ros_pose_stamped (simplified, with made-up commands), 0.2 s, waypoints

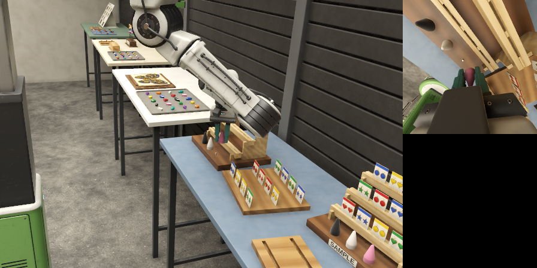R 628 171 101, 0 -1 -100, 86 -51 1, 25. Base. Camera 50 -1043 671, 35 86 -38, 93 -36 5
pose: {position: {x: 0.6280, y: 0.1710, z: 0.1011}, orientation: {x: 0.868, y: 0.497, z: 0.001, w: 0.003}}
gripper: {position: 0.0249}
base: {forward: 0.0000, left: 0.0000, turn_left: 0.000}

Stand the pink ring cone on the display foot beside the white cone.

pose: {position: {x: 0.6184, y: 0.1879, z: 0.0728}, orientation: {x: 0.868, y: 0.497, z: 0.002, w: 0.003}}
gripper: {position: 0.0000}
